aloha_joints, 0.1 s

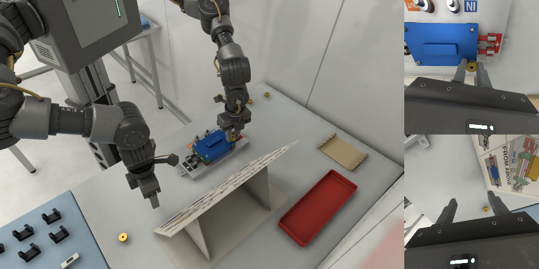R joints 93 37 -118 97 -64 -1 -91, 520 -300 122, 0 0 -100, 87 -49 0, 71. L joints 82 -4 -111 48 -69 7 113, 608 58 81, 0 0 -100, 53 85 0, 23. Torso joints 882. Base. Camera 873 -543 797, -38 57 -73, 85 53 -2
[1.432, -0.067, -1.942, 0.841, -1.207, 0.129, 1.968, 0.21, 1.630, 0.641, -2.064, 1.697, -1.110, -0.010, -1.584, 0.64, 0.882, 0.000, 0.000, 0.000]

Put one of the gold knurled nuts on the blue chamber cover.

[1.470, -0.080, -2.060, 0.879, -1.129, 0.215, 1.584, 0.00, 1.629, 0.641, -2.065, 1.695, -1.109, -0.010, -1.586, 0.64, 0.883, 0.000, 0.000, 0.000]
